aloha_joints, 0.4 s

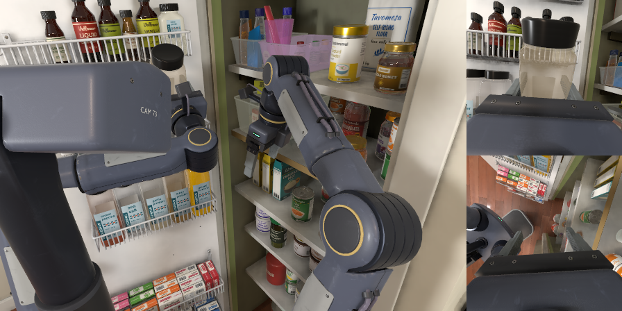R joints -22 11 8 62 -14 101 145, 425 -139 1314, 18 21 -96, 86 -51 5, 90. L joints -35 20 26 88 48 -97 85, 467 89 1492, 75 53 39, 58 -82 0, 70. Torso joints 522. Camera -168 -178 1648, 87 16 -47, 15 -99 -4
[-0.603, 0.352, 0.459, 1.530, 0.838, -1.690, 1.476, 0.63, -0.385, 0.199, 0.136, 1.077, -0.236, 1.767, 2.529, 0.82, 0.522]

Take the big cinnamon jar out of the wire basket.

[-0.682, 0.316, 0.538, 1.643, 0.983, -1.798, 1.448, 0.54, -0.377, 0.151, 0.123, 1.134, -0.224, 1.759, 2.599, 0.82, 0.522]
